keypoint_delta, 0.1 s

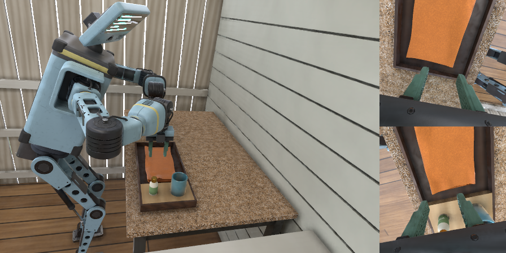R -66 552 867, -1 100 -1, 97 1 24, 50. L -117 554 1092, 0 100 0, -97 0 -24, 50. Base. Camera 699, 5 43 90, 99 -13 0

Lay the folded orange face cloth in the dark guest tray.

R507490501499500500499500500 L506489501501501501501501501 B500500500
